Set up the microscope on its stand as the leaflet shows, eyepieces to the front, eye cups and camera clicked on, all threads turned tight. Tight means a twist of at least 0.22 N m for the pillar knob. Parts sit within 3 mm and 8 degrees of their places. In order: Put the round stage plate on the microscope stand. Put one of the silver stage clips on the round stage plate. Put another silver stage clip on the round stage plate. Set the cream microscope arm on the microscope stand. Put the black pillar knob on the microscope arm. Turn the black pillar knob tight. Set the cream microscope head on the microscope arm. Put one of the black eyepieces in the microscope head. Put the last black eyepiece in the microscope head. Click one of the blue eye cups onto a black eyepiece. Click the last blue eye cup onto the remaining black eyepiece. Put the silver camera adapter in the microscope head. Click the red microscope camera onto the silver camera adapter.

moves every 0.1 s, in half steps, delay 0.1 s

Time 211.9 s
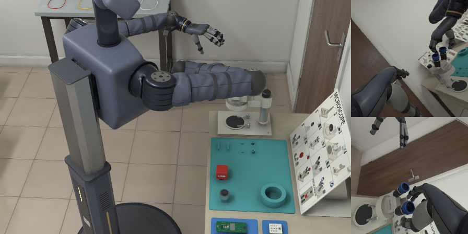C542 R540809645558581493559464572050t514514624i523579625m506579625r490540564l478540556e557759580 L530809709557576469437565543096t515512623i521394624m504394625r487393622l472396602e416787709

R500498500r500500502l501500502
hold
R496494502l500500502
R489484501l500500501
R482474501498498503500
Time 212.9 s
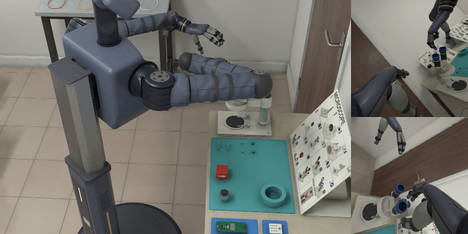C542 R539802642545589497554475580050t514514624i523579625m506579625r490540566l479539560e561753570 L529809710557576469437565542096t515512623i521394624m504394625r487393622l472396602e416787709

R554494435498486519500e502476353
R552500434498488516500e488484358
R551504433499488514500
R546508432499490514500
R542512428498490512500
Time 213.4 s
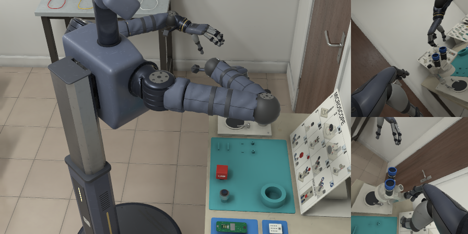C542 R553802624531595500546484587050t514514624i523579625m506579625r490540566l479539560e560747532 L530809709557576469437565543096t515512623i521394624m504394625r487393622l472396602e416787709

R540514427498490512500
R534516425498492512500
R528518426498494509500
R524522425498492509500
R518524422498492509500
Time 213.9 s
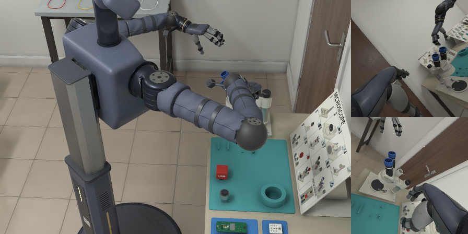C542 R561806605522598501541490591050t514514624i523579625m506579625r490540566l479539560e546746505 L530809709557576469437565543096t515512623i521394624m504394625r487393622l472396602e416787709

R514526422498494509500
R505528423498494509500
R498530425498494509500e436498449
R493532425498494509500e436498455
R486532428499494507500e438494459
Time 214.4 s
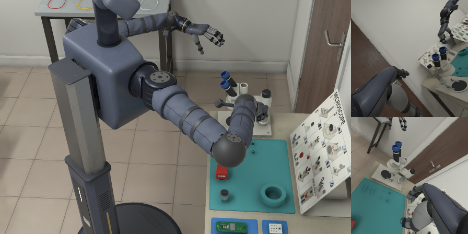C542 R562814582513599501535494594050t514514624i523579625m506579625r490540566l479539560e526745485 L530809709557576469437565543096t515512623i521394624m504394625r487393622l472396602e416787709

R480534428498494506500e442488464
R475538429498494506500
R471538434498496506500
R466540437498496506500
R462542442498496506500e461482485
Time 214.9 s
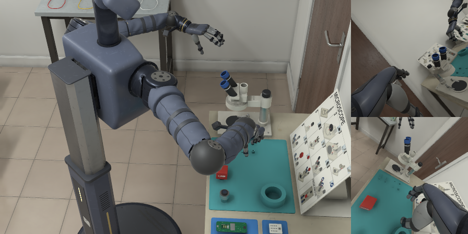C542 R556823566508600501531497595050t514514624i523579625m506579625r490540566l479539560e514742479 L530809709557576469437565543096t515512623i521394624m504394625r487393622l472396602e416787709

R459544445499496507500e466482485
R457544448499496507500e470486489
R456546450499496504500
R454550456499496504500
R454554461499496504500
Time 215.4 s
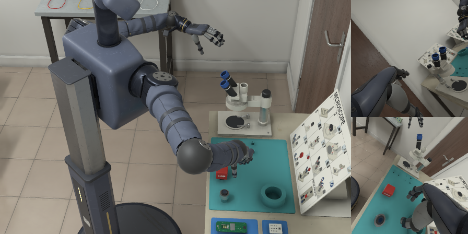C542 R544835552503600500528499596050t514514624i523579625m506579625r490540566l479539560e505738476 L530809709557576469437565543096t515512623i521394624m504394625r487393622l472396602e416787709

R459558465499496504500
R467558474
R480554484499498502500
R489544494499498502500
R497524498499498502500
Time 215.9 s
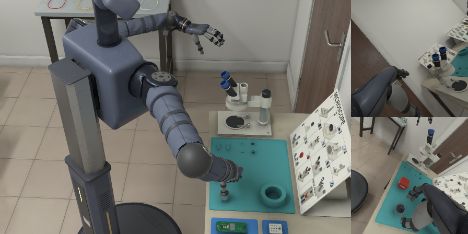C542 R535851545500600500526500597050t514514624i523579625m506579625r490540566l479539560e506743476 L530809709557576469437565543096t515512623i521394624m504394625r487393622l472396602e416787709

hold
hold
hold
hold
hold
hold
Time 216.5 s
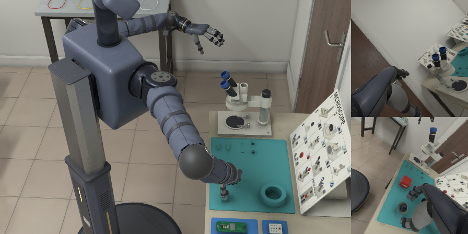C542 R535852545500600499525501597050t514514624i523579625m506579625r490540566l479539560e506743476 L530809709557576469437565543096t515512623i521394624m504394625r487393622l472396602e416787709

R499514504
R499528507503500500500
R501532506e516522505
R500526503e534508515
R498514499
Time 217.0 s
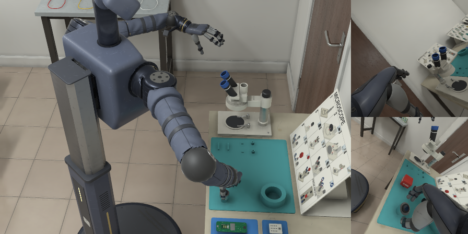C542 R535856546500600501525499597050t514514624i523579625m506579625r490540566l479539560e509747477 L530809709557576469437565543096t515512623i521394624m504394625r487393622l472396602e416787709

hold
hold
hold
R500502500
R500508500 L500508500
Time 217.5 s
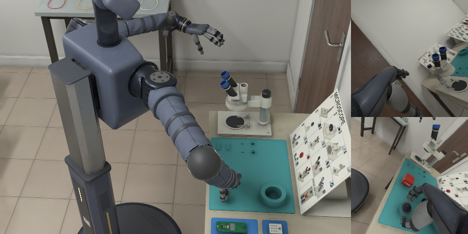C542 R535858546500600501525499597050t514514624i523579625m506579625r490540566l479539560e512747478 L529809709557576469437565543096t515512623i521394624m504394625r487393622l472396602e416787709

R500516500e506512502 L500516500e500516500
R500518500e500518500 L500520500e500520500
R500510500e498514499 Le499514502
Re500502500
hold
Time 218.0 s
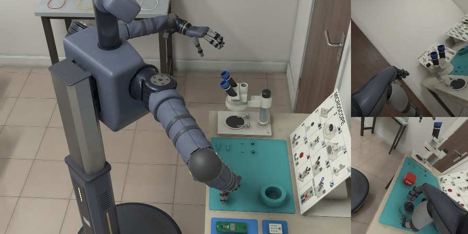C542 R535861546500600500525500597050t514514624i523579625m506579625r490540566l479539560e512749478 L530812709557576469437565543096t515512623i521394624m504394625r487393622l472396602e416790709

hold
hold
Rt501505500i500495500m500495500
hold
Rt500505500i500495500m500495500
Rt500504500i500495500m500495500
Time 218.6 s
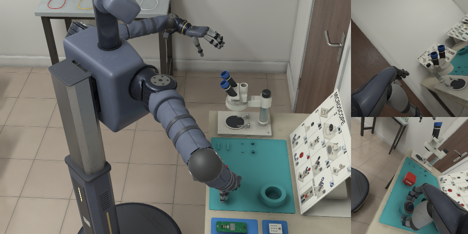C542 R535861546500600500525499597041t515518624i523575625m506575625r490540566l479539560e512749478 L530812709557576469437565543096t515512623i521394624m504394625r487393622l472396602e416790709

Rt500504500i500495500m500495500
Rt500504500i500495500m500495500
Rt500504500i500495500m500495500
Rt500499500i500495500m500495500
Rt500504499i500498499m500499499
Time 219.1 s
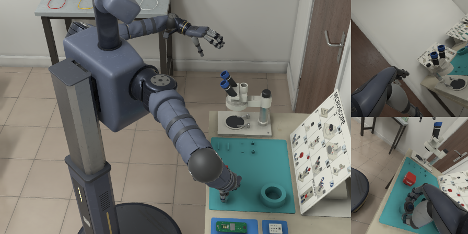C542 R535861546500600501525499597031t515522625i524568626m506568625r490540566l479539560e512749478 L530812709557576469437565543096t515512623i521394624m504394625r487393622l472396602e416790709

Rt501516497i499495499m500495498r500500498l500501498
Rt502526493i499492497m500492496r500500497l501500497
Rt502526492i499489497m500489496l501500497 L500500500
Rt502526492i499486496m500487495r500500497l501501497
Rt502524492i498486496r500500497l501500498
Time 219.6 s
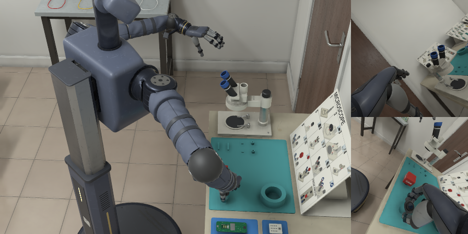C542 R535861546500600501525499597028t515525624i524568625m506568625r490540563l479539557e512749478 L530812709557576469437565543096t515512623i521394624m504394625r487393622l472396602e416790709

Rl500500498
Rt502525492r500500497l500500498
hold
R500490500r500501497l500501498
R500466500
R499448502
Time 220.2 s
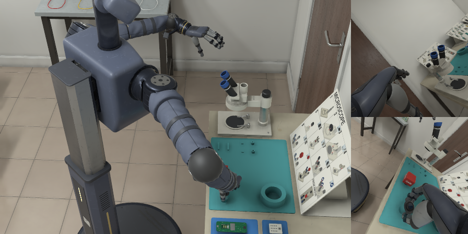C542 R535860546500600501525499597028t515525624i524568625m507568625r490540558l479540553e512746478 L530812709557576469437564543096t515512623i521394624m504394625r487393622l472396602e416790709

R499440502r500501499l500501499
R500452500
R500476500
R500494500r500501499
hold
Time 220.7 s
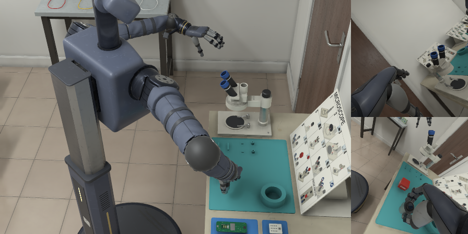C542 R535849546500600500525500597028t515525624i524568625m507568625r490541557l478541551e510738478 L529812709557576469437565543096t515512623i521394624m504394625r487393622l472396602e416790709

hold
hold
R500498503500498500500
R504496508500496500500
R506496515500496500500e518500509
